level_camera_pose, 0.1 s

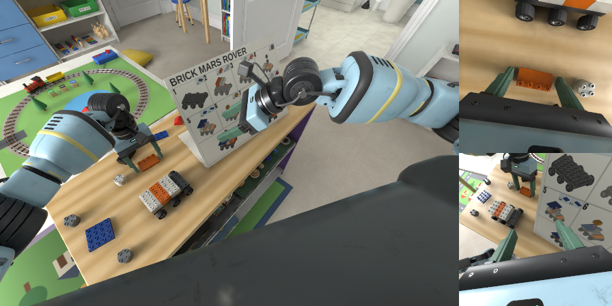R -12 356 336, -73 68 8, 12 1 99, 73. L -275 523 329, 17 97 -19, -76 0 -65, 79. Base. Camera 545, 0 82 57, 100 0 0
R497589334427568508512501599073 L431631332517597481424500435079 B500500500

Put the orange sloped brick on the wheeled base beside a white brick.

L431633332517597481424500435079
